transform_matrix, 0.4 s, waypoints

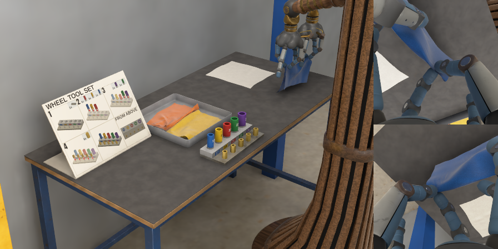R 407 -534 142, 0 0 -100, 98 20 0, 0, tips 0 -9 175, 116 0 177, 0 8 173, -116 0 177. L 415 -339 149, 0 0 -100, -99 -17 0, 0, tips 0 10 174, 116 0 177, 0 -8 173, -116 0 177. Base. Camera -778 1902 1166, 56 -69 -47, -78 -63 0
right matrix: -0.199 0.980 0.002 0.407 0.980 0.199 -0.004 -0.534 -0.004 0.001 -1.000 0.142; gripper: 0.000; thumb: 0.000 -0.009 0.175; index: 0.116 0.000 0.177; middle: 0.000 0.008 0.173; ring: -0.116 0.000 0.177
left matrix: 0.168 -0.986 -0.001 0.415 -0.986 -0.168 -0.004 -0.339 0.004 0.002 -1.000 0.149; gripper: 0.000; thumb: 0.000 0.010 0.174; index: 0.116 0.000 0.177; middle: 0.000 -0.008 0.173; ring: -0.116 0.000 0.177
base: 0.000 0.000 0.000

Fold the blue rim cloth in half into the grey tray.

right matrix: -0.212 0.977 -0.004 0.409 0.977 0.212 0.002 -0.533 0.003 -0.004 -1.000 0.158; thumb: 0.000 0.007 0.164; index: 0.116 0.000 0.176; middle: 0.000 -0.014 0.157
left matrix: 0.176 -0.984 -0.002 0.417 -0.984 -0.176 -0.003 -0.338 0.002 0.003 -1.000 0.159; thumb: 0.000 -0.004 0.164; middle: 0.000 0.014 0.157; ring: -0.116 0.000 0.176
base: 0.000 0.000 -0.001
